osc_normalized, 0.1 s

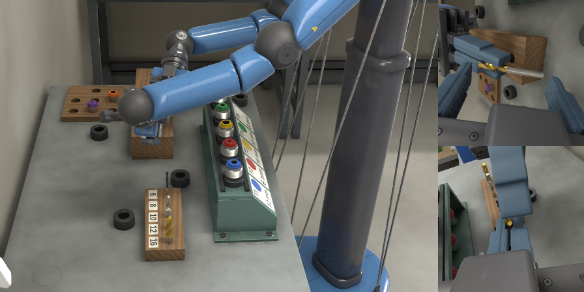R 482 -75 178, 56 72 -41, 79 -61 0, 7. L 511 -55 177, -49 -64 -59, 36 47 -81, 94. Base. Camera 1051 1127 947, -44 -72 -54, -87 50 4

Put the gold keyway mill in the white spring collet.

[-0.035, -0.018, 0.046, -0.031, 0.030, 0.014, 1.00, 0.047, 0.063, 0.054, 0.000, 0.000, 0.000, -1.00, 0.000, 0.000, 0.000]
